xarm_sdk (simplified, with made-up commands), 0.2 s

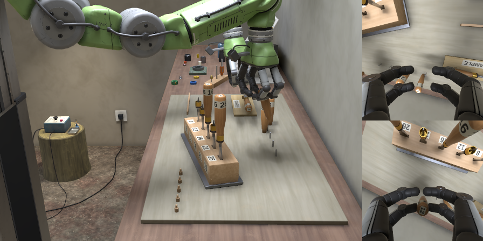R 591 35 174, -1 -2 -100, -55 84 -1, 4, tips 18 -12 128, 18 8 126, -18 17 130, -18 -17 130. L 562 266 135, 14 -20 -97, -7 98 -21, 31, tips 18 24 130, 18 -23 131, -18 -24 130, -18 24 130. Base. Camera 472 -993 535, -7 92 -38, 100 6 -3
right.set_servo_cartesian([590.6, 35.0, 174.2, -179.6, -1.1, -146.9])
right.set_gripper_position(30)
right.move_thumb(18.4, -12.0, 127.6)
right.move_index(18.4, 8.4, 126.3)
right.move_middle(-18.4, 16.5, 129.8)
right.move_ring(-18.4, -16.8, 129.8)
left.set_servo_cartesian([562.4, 266.5, 135.3, -168.0, 6.8, -174.7])
left.set_gripper_position(211)
left.move_thumb(18.4, 23.8, 130.2)
left.move_index(18.4, -23.5, 130.5)
left.move_middle(-18.4, -23.7, 130.4)
left.move_ring(-18.4, 23.6, 130.4)
base.move(0.0, 0.0, 0.0)

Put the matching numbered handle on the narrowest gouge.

right.set_servo_cartesian([582.5, 37.8, 185.1, -183.5, -2.5, -165.9])
right.set_gripper_position(29)
right.move_thumb(18.4, -11.8, 127.3)
right.move_index(18.4, 8.3, 126.1)
right.move_middle(-18.4, 8.4, 125.7)
right.move_ring(-18.4, -8.6, 125.6)
left.set_servo_cartesian([572.9, 265.9, 134.7, -173.2, 11.1, -194.1])
left.move_thumb(18.4, 23.6, 130.1)
left.move_index(18.4, -23.9, 130.5)
left.move_middle(-18.4, -24.1, 130.4)
left.move_ring(-18.4, 24.1, 130.4)
base.move(-0.1, 0.0, 0.0)
